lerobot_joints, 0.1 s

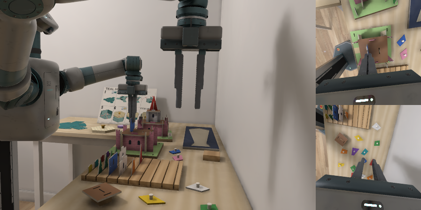R joints 139 57 -125 91 -65 98 -46, 561 -458 288, 0 0 -100, 96 -27 0, 30. L joints 107 36 -92 129 106 -87 -13, 443 127 147, 0 0 -100, 96 -26 0, 2. Torso joints 590. Base. Camera 429 -990 340, 12 99 -11, 99 -11 3
{"right_j1.pos": 139.4, "right_j2.pos": 57.1, "right_j3.pos": -124.8, "right_j4.pos": 91.2, "right_j5.pos": -65.4, "right_j6.pos": 98.2, "right_j7.pos": -46.5, "right_grip.pos": 23, "left_j1.pos": 107.3, "left_j2.pos": 36.1, "left_j3.pos": -92.3, "left_j4.pos": 128.7, "left_j5.pos": 105.7, "left_j6.pos": -87.5, "left_j7.pos": -13.3, "left_grip.pos": 1, "t1.pos": 590.5, "forward.pos": 0.0, "left.pos": 0.0, "turn_left.pos": 0.0}

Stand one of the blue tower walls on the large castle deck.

{"right_j1.pos": 139.4, "right_j2.pos": 57.1, "right_j3.pos": -124.8, "right_j4.pos": 91.2, "right_j5.pos": -65.4, "right_j6.pos": 98.2, "right_j7.pos": -46.5, "right_grip.pos": 23, "left_j1.pos": 106.7, "left_j2.pos": 36.1, "left_j3.pos": -92.7, "left_j4.pos": 129.1, "left_j5.pos": 104.7, "left_j6.pos": -87.1, "left_j7.pos": -13.0, "left_grip.pos": 0, "t1.pos": 590.5, "forward.pos": 0.0, "left.pos": 0.0, "turn_left.pos": 0.0}
